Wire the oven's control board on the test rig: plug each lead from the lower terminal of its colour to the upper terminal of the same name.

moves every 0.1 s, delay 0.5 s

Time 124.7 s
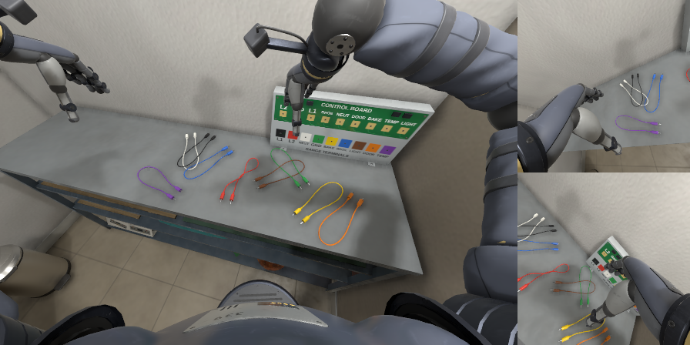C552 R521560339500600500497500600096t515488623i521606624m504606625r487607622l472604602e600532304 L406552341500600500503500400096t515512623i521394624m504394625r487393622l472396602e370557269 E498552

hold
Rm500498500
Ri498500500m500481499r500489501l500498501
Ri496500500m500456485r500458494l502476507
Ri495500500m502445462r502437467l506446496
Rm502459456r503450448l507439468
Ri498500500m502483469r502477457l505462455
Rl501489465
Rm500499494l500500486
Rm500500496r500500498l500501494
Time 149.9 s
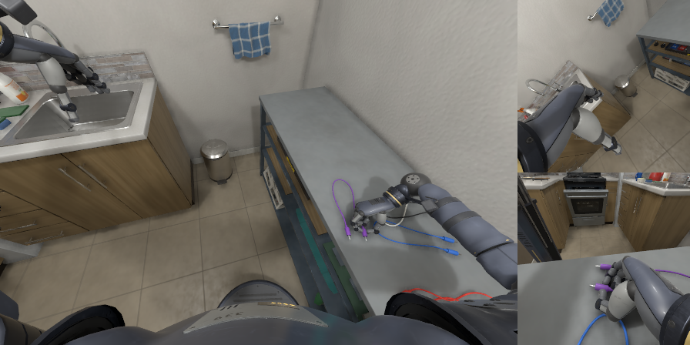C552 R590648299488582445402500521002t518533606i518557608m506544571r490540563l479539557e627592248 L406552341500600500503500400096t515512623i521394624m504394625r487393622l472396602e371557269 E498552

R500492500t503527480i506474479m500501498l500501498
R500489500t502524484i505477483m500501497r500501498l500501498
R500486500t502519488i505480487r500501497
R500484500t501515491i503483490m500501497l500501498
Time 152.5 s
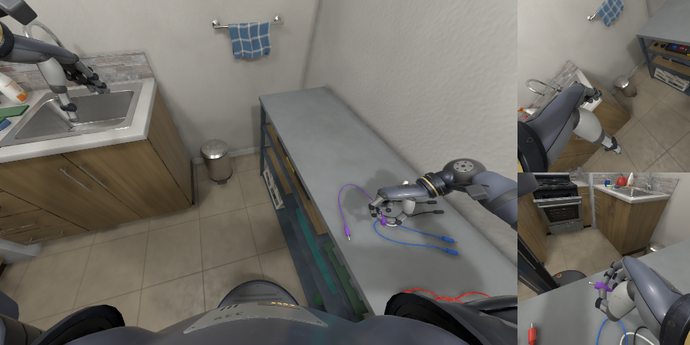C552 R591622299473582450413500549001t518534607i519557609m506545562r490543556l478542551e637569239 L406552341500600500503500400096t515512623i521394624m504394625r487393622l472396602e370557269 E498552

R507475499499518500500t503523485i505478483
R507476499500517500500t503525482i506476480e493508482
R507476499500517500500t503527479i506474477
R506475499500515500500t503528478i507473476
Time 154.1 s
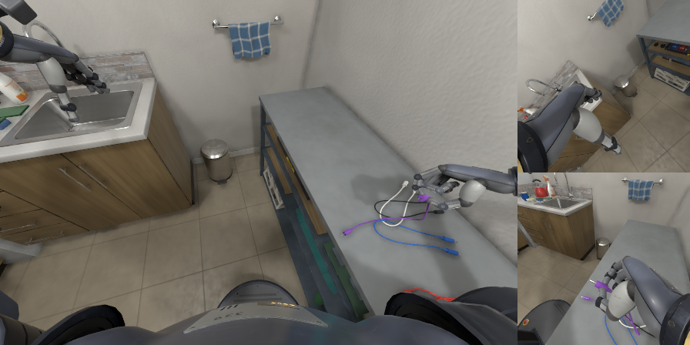C552 R598591299447582478462500592000t519536607i518557609m506545562r490543556l478542551e630581215 L406551341500600500503500400096t515512623i521394624m504394625r487393622l472396602e370557269 E498552

R501500499t501520486i505478483m500501498r500501498l500501498 B501500447
Rt501516489i504482487 B501500440
Rt500513492i503485490 B501500434
Rm500500501r499500500l501500501 L501499500 B501500429
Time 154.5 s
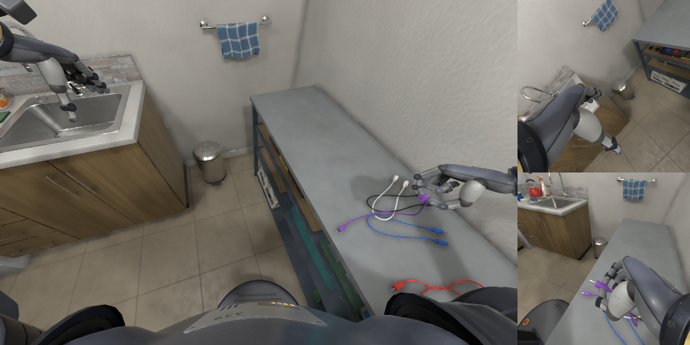C552 R598591299447582478462500592000t519536607i518557609m506545562r490543556l478542551e631581217 L406551341500600500503500400096t515512623i521394624m504394625r487393622l472396602e370557267 E498552

B502500425
L501500500 B502500421
R501500500 B502500418
Rt501514492m500499501r500500501l500499501 B501500417
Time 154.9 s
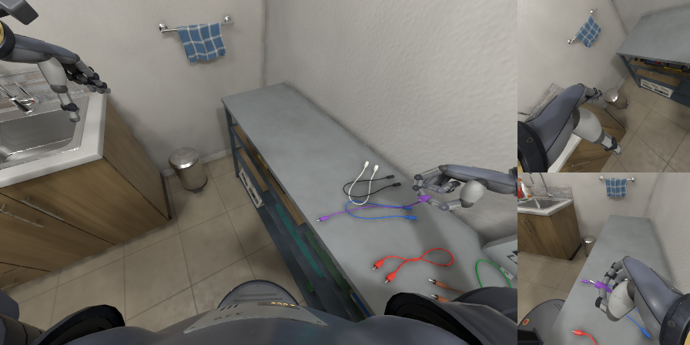C552 R598591299447582478462500592001t519535607i519557609m506546561r490544554l477543549e631582218 L406552341500600500503500400096t515512623i521394624m504394625r487393622l472396602e369557266 E498552

B501500417
B501500418
B502500420
B502500423
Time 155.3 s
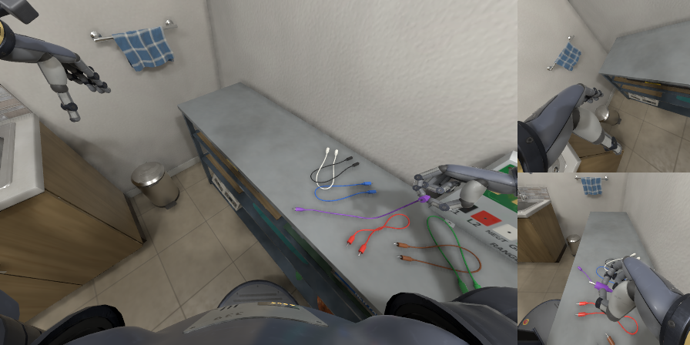C552 R598592299447582478462500592002t518534607i519557609m506546562r489544555l478543550e630582218 L406552341500600500503500400096t515512623i521394624m504394625r487393622l472396602e369557265 E498552

B502500427
B501500432
B501500438
R499499499 B501500444
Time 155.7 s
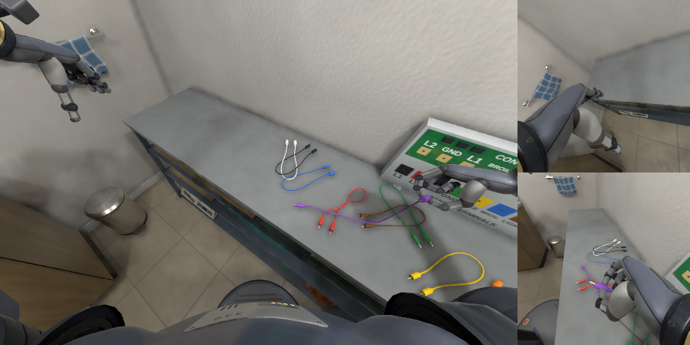C552 R599592299447582478462500592001t518534607i519557609m506545563r490544556l478542551e630582219 L406551341500600500503500400096t515512623i521394624m504394625r487393622l472396602e369557266 E498552

B501500451
B501500460
R499500501 L498500500 B501500469
B500500478
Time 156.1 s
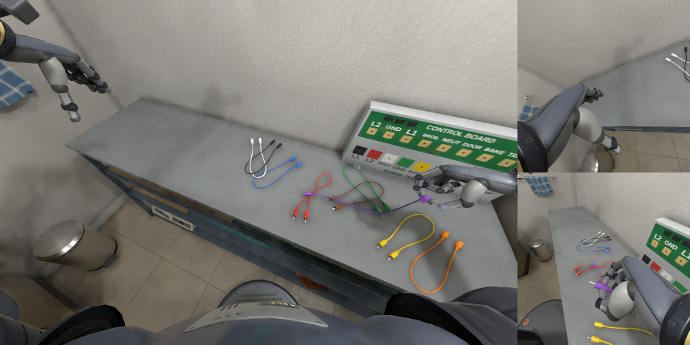C552 R599592299447582478462500592001t518534607i519557609m506545563r490544556l478542551e630582217 L406552341500600500503500400096t515512623i521394624m504394625r487393622l472396602e369557266 E498552

L499500499 B500500486
L499500498
R499500500
hold
